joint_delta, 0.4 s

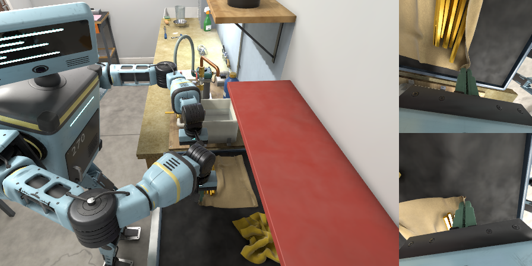R joints 109 26 -99 79 -85 83 -47, 550 -147 27, -1 0 -100, -99 -17 1, 2. L joints 104 18 -90 84 89 -89 -14, 509 54 39, 0 -1 -100, -99 -17 0, 1. Torso joints 481. Base. Camera 590 -599 746, -6 74 -67, 100 9 0

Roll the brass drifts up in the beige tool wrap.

R502527497563493498535498 L494512500552494501539501 B500500500
